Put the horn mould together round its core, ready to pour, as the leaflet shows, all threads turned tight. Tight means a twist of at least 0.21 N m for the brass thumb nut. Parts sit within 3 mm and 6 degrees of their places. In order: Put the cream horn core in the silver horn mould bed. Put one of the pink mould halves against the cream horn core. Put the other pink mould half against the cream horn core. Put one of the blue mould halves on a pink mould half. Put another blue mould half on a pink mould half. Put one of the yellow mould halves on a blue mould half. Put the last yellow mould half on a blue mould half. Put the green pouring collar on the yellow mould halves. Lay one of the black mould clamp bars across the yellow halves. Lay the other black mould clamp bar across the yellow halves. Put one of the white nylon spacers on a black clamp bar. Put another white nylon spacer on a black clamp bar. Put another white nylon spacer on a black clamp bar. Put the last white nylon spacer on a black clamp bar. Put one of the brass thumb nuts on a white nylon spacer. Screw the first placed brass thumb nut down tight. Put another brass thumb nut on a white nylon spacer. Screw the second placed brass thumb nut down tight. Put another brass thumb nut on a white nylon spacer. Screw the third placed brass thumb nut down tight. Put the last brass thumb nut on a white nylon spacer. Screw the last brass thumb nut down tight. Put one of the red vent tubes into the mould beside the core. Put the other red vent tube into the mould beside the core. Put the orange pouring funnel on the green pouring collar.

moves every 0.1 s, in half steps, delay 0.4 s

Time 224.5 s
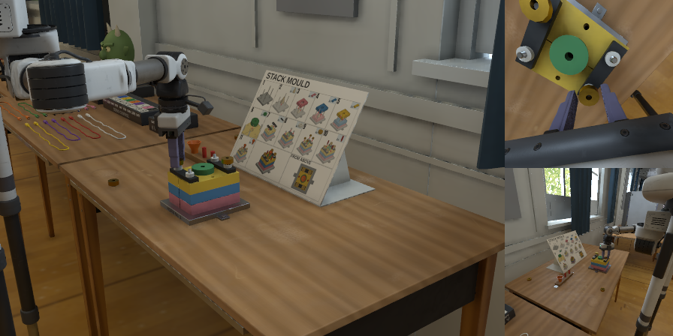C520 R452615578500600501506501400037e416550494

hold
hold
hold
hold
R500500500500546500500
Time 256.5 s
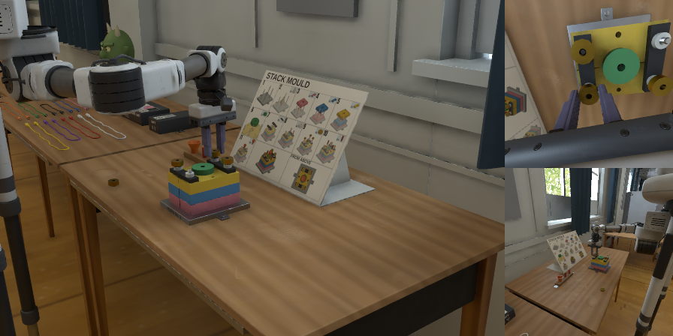C520 R473614592500600499413499451029e438554509

R500500500500614497500e500496500
R500500500500616497500
R501500498500616497500
R501500498500614497500
R501500498501614498500
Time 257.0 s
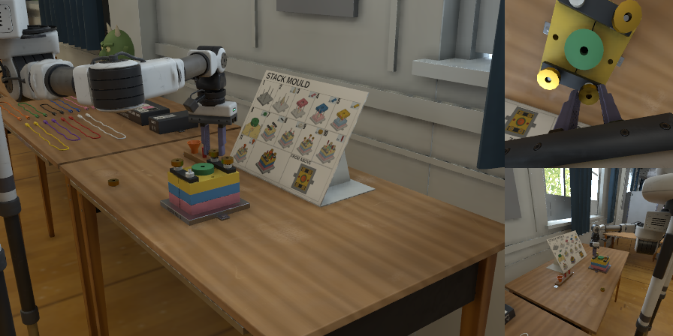C520 R473614592499600500409500541029e438553509

R501500498500614500500e500496500
R501500498500614500500
R500500500500614500500
R501500498500614500500
R501500498501614498500
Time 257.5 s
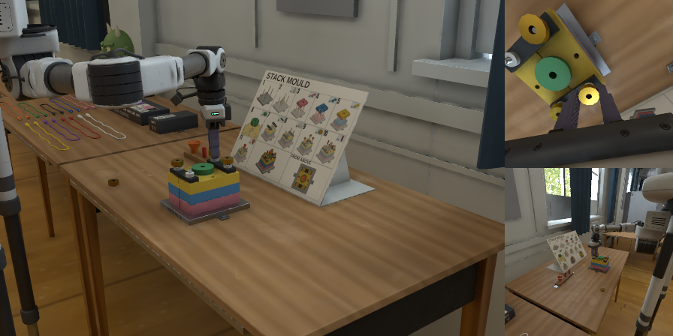C520 R473614592500600500500500600029e437551509

R501500498501616498500e500496503
R501500498500612500510
R501500498501596498508
R501500498501576498500
R501500498500546500500
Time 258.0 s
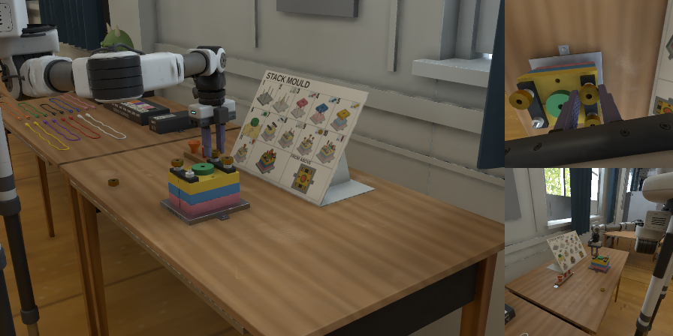C520 R473614592500600499587500550029e438549509

hold
hold
hold
hold
hold
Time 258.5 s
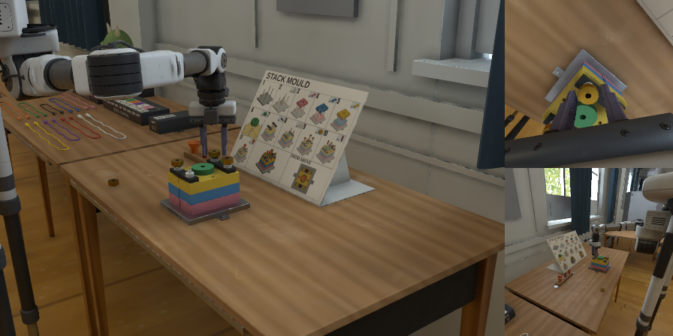C520 R473614592500600499600500496037e437548510

R500500500500454500500
R500500500500408500500
R500500500500388500500e502514501
R500500500500386500500
R500500500500384500500
R500500500500386500500
R499500502500386500500
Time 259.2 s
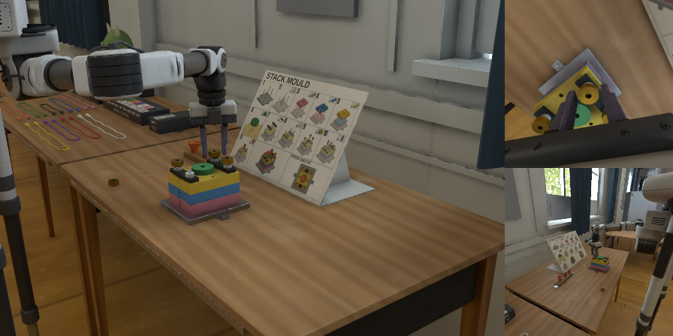C520 R473614592500600500593500537037e437549509

R500500500500386500500e502514501
R500500500499386502500
R500500500500386500500
R500500500500386500500
R500500500500386500500
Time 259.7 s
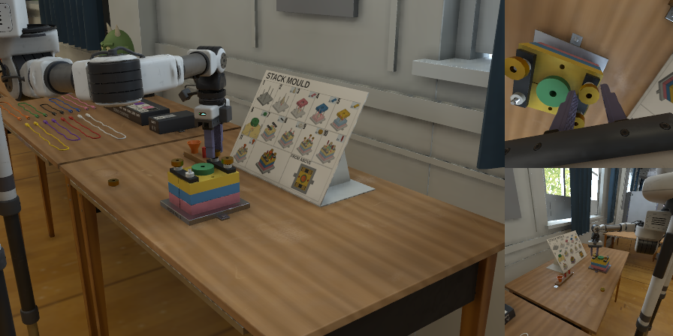C520 R473614592500600500514500599037e437552509

R500500500500386500500
R500500500500386500500e502514501
R500500500500386500500
R500500500500386500500
R500500500499386502500
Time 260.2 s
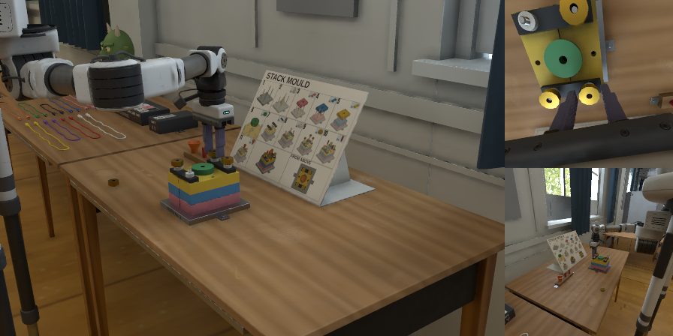C520 R473614592499600500429500570037e438553509

R500500500499386502500
R500500500500386500500
R500500500500386500500e500508500
R500500500500386500500
R500500500499386502500
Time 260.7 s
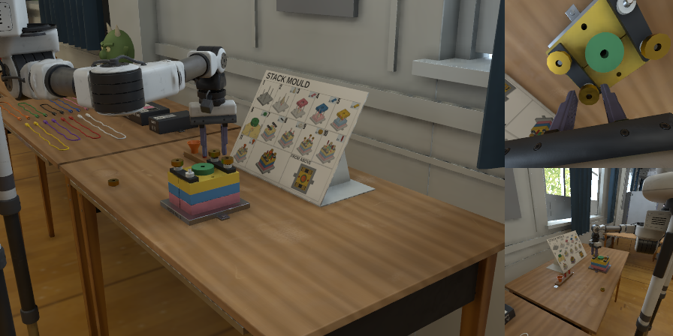C520 R473614592499600499407499464037e438555509

R500500500499386502500
R500500500500388500463
R500502500500402500500e500512500
R500500500500424500500
R500500500500456500500
